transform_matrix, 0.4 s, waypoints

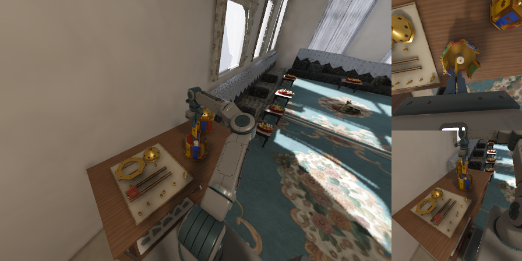R 517 -361 279, 0 1 -100, -10 -100 -1, 3. Base. Camera -13 121 795, 58 -54 -61, -68 -74 1
matrix: 0.995 -0.096 -0.001 0.517 -0.096 -0.995 0.007 -0.361 -0.002 -0.007 -1.000 0.279; gripper: 0.003
base: 0.000 0.000 0.000

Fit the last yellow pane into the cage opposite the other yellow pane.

matrix: 1.000 0.000 -0.004 0.513 0.000 -1.000 0.000 -0.450 -0.004 0.000 -1.000 0.269; gripper: 0.000
